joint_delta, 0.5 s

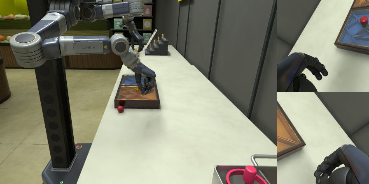R joints 92 67 -97 106 74 -54 -13, 434 -325 137, 0 0 -100, 90 44 0, 0, tips 15 42 124, 24 51 125, 6 50 125, -10 41 60, -21 41 55. L joints -2 96 103 104 -71 -100 -137, 375 395 199, -7 5 -100, -81 58 9, 39, tips 15 -20 124, 24 -73 125, 6 -74 125, -10 -40 66, -22 -39 59. Torso joints 632. Base. Camera 427 -1131 445, -2 93 -36, 100 3 1

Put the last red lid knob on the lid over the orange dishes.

R491500501494498500503500t500503499i499498499m500498499r500500499l501499501 L500498502492501504507501t500501500i500500500m500500500r500500500l500500500 B428479500
